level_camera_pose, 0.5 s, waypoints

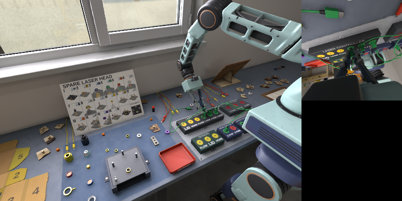R 264 521 646, 30 70 -65, 91 -1 41, 13. Base. Camera 587, -2 57 82, 100 4 0
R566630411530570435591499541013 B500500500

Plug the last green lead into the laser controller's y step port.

R566633411530570435591499541000
